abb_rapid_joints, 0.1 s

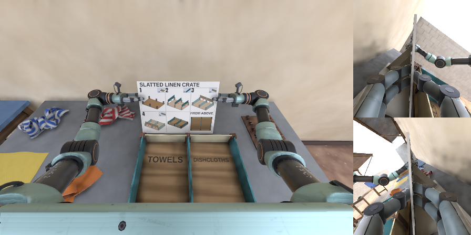R joints 40 21 49 106 -103 32, 595 -204 201, 1 100 0, 87 -1 -50, 0, tips 0 -8 145, 12 6 146, -12 6 147. L joints 40 20 51 106 -102 33, 595 185 203, 0 -100 0, -87 0 50, 0, tips 0 7 145, 12 -7 146, -12 -7 146. Torso joints 662. Base. Head 0 52. Camera 128 0 636, 61 0 -79, 0 -100 0
T_ROB_R: MoveAbsJ [40.3,21.4,49.4,106.5,-103.3,31.6], vmax, fine, tool0;
T_ROB_R: g_MoveTo 0.0;
T_ROB_R: Set_thumb [0.0,-7.5,144.8];
T_ROB_R: Set_index [11.5,6.2,145.8];
T_ROB_R: Set_middle [-11.5,6.0,146.6];
T_ROB_L: MoveAbsJ [39.7,19.6,51.4,105.6,-102.3,32.6], vmax, fine, tool0;
T_ROB_L: g_MoveTo 0.0;
T_ROB_L: Set_thumb [0.0,6.6,144.6];
T_ROB_L: Set_index [11.5,-7.1,146.2];
T_ROB_L: Set_middle [-11.5,-7.1,146.2];
Set_torso [661.7];
Set_base [0.0,0.0,0.0];
Set_head [-0.1,52.0];

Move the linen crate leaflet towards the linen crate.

T_ROB_R: MoveAbsJ [40.7,21.0,46.9,105.6,-103.8,29.6], vmax, fine, tool0;
T_ROB_R: Set_thumb [0.0,19.8,126.9];
T_ROB_R: Set_index [11.5,-12.8,135.8];
T_ROB_R: Set_middle [-11.5,-19.9,130.8];
T_ROB_L: MoveAbsJ [40.1,19.2,48.9,104.8,-102.8,30.4], vmax, fine, tool0;
T_ROB_L: Set_thumb [0.0,-19.6,128.5];
T_ROB_L: Set_index [11.5,15.8,133.4];
T_ROB_L: Set_middle [-11.5,15.7,133.4];
Set_base [-0.1,0.0,0.0];
